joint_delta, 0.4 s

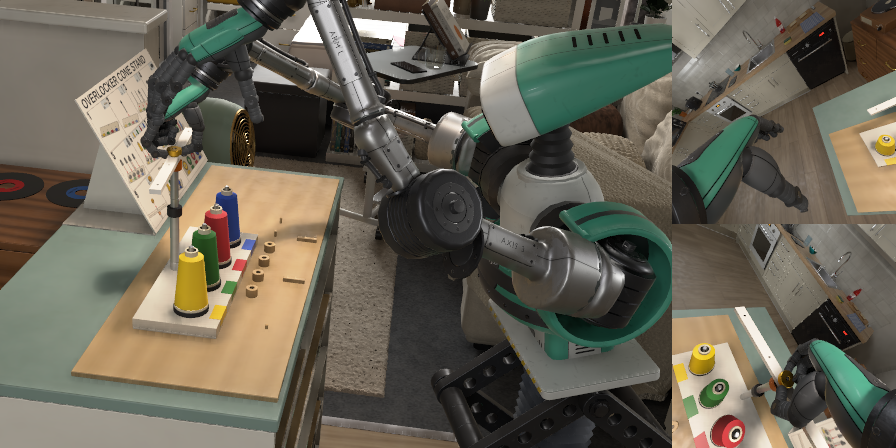R joints 106 45 -66 79 81 -82 13, 635 -223 1100, -1 1 -100, 94 33 -1, 10, tips 18 29 106, 18 64 107, 7 44 72, -10 40 64, -21 40 57. L joints 120 12 -40 58 47 -115 28, 584 120 1296, 0 -1 -100, -100 0 0, 96, tips 15 12 123, 21 -106 124, 4 -106 125, -13 -107 122, -28 -104 102. Torso joints 196. Base. Camera 602 1126 1627, -17 -89 -43, -99 15 8

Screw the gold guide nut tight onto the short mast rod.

R503500495510482495539490t501513494i503486493m500500495r500500495l501501498 L500500500501500500500500
